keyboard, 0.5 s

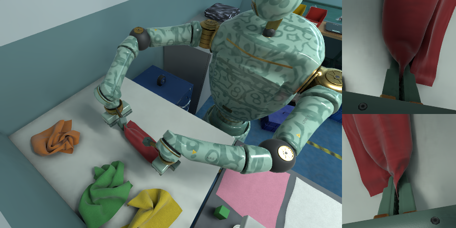R -195 611 384, 8 99 -7, -67 0 -75, 3. L 0 611 210, -9 99 7, 67 1 74, 3. Base. Camera 1405, 3 79 61, 100 -4 0

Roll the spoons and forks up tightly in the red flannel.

R> a2 r16 s2 k12 j11 x1 L> a1 r18 s1 k13 j11 x1
